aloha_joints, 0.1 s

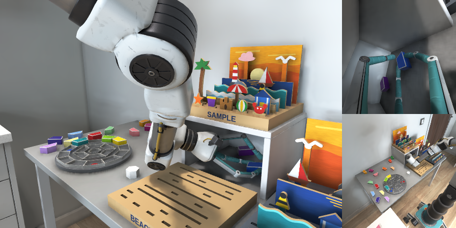R joints 58 20 -118 64 2 -78 -45, 740 -253 30, 75 -55 -37, -30 22 -93, 32, tips 0 -19 198, 22 11 199, -21 10 199. Torso joints 496. Base. Camera 110 -581 346, 65 72 -24, 74 -67 -2
[1.021, 0.355, -2.059, 1.123, 0.040, -1.362, -0.788, 0.18, 0.000, -0.019, 0.198, 0.022, 0.011, 0.199, -0.021, 0.010, 0.199, 0.496, 0.000, 0.000, 0.000]

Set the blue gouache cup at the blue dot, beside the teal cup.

[1.021, 0.355, -2.059, 1.122, 0.040, -1.362, -0.788, 0.09, 0.000, -0.018, 0.198, 0.014, 0.008, 0.197, -0.013, 0.007, 0.197, 0.496, 0.000, 0.000, 0.000]
